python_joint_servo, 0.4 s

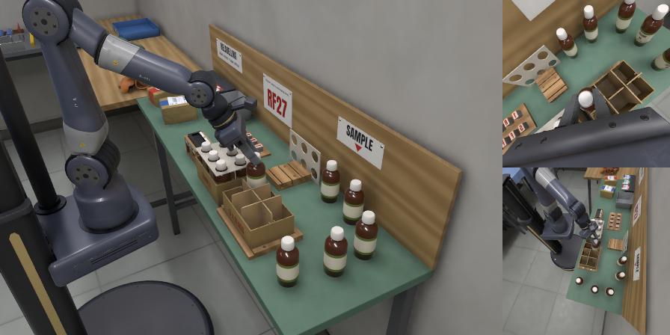R joints 38 6 110 2 32 -4, 393 -252 176, 43 -31 -85, -58 -81 0, 27. Torso joints 420. Camera -135 -970 726, 49 68 -55, 79 -61 -5
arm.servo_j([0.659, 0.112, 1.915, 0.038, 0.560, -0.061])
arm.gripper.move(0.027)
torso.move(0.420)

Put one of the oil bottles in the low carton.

arm.servo_j([0.660, 0.198, 1.989, 0.053, 0.400, -0.079])
arm.gripper.move(0.000)
